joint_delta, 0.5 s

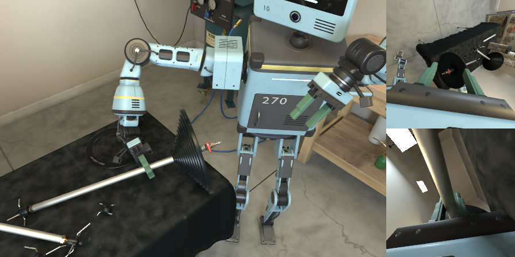R joints 15 103 -52 101 58 56 -54, 413 -496 115, 84 54 -4, -16 16 -97, 22. L joints 139 21 -89 92 -59 66 -87, 437 -51 411, 21 -55 -81, 25 -77 59, 62. Torso joints 491. Camera 1095 -302 959, -73 -5 -68, -7 100 1

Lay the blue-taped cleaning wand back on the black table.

R499518474501508529491539 L501500500500500500500500
